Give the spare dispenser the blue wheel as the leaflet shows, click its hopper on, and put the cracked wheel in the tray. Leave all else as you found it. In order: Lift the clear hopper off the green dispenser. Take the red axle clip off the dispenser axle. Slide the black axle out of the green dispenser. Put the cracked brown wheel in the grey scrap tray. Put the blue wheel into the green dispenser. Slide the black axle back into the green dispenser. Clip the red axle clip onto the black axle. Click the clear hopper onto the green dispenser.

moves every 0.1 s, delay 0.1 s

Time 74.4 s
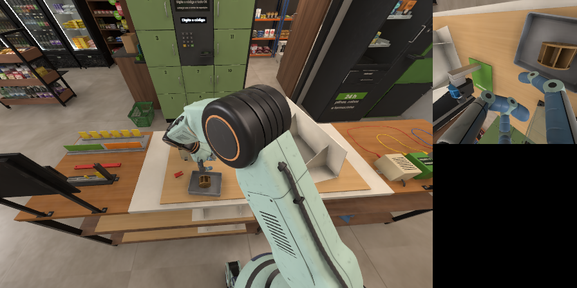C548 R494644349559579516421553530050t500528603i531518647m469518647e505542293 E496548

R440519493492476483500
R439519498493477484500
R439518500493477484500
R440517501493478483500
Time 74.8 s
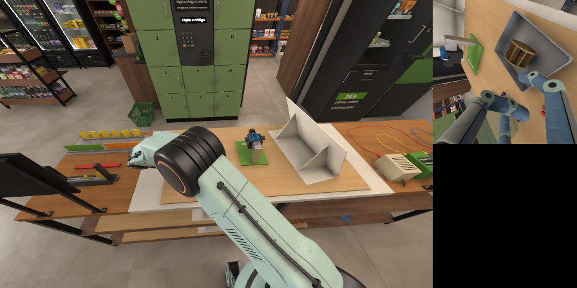C548 R468652347570565530433574496050t500529603i531518647m469518647e484565290 E496548

R443517501494478484500
R455518501496482488500
R471516501497488492500
R487509501499494496500
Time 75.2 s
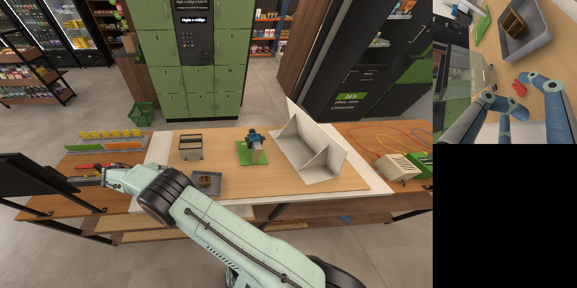C548 R448658347572554544452584474050t500528603i531518647m469518647e474586285 E496548

R496503502
hold
hold
Ri494497500m507496500
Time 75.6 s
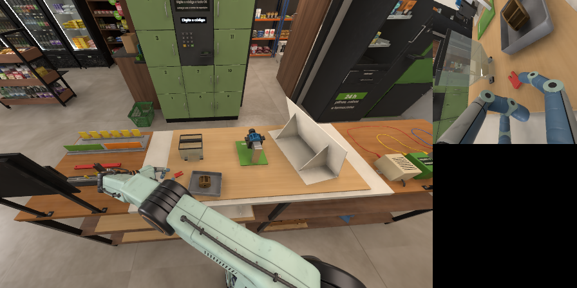C548 R444660347571552547457585471050t500528603i531518647m469518647e472593284 E496548

hold
Ri494497500m507496500
Ri496498500
hold
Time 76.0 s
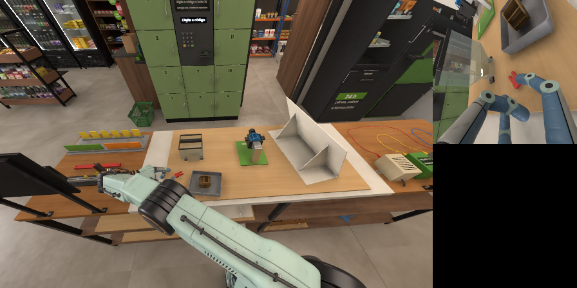C548 R444660347571552547457585471041t500529603i525515647m476514647e472593284 E496548

hold
hold
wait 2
R503511501500499500500
R506521503500498500500
